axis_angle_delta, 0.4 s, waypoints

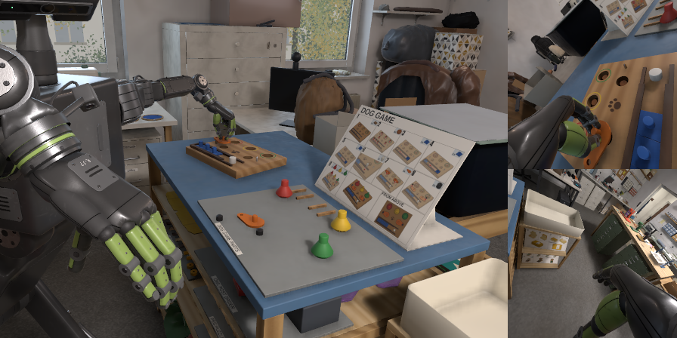R 374 -316 259, 0 0 -100, 100 0 0, 96, tips 15 -12 123, 21 106 124, 4 106 125, -13 107 122, -28 104 102. L 117 803 74, 1 0 -100, -97 -23 0, 6, tips 15 -35 124, 24 -56 125, 6 -56 125, -10 -43 56, -22 -42 51. Base. Camera 594 -638 526, -22 91 -36, 97 25 4

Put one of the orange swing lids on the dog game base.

right position: 0.0 0.0 0.0; rotation: 0.41 0.90 -0.13 0.1
left position: -0.1 0.0 -1.4; rotation: 0.11 0.20 -0.97 0.1; gripper: 0.0; thumb: 0.0 -1.0 -0.3; index: -0.1 0.5 -0.1; middle: 0.0 0.6 -0.3; ring: 0.0 0.0 0.0; little: 0.0 0.0 0.0
base: 0.0 0.0 0.0
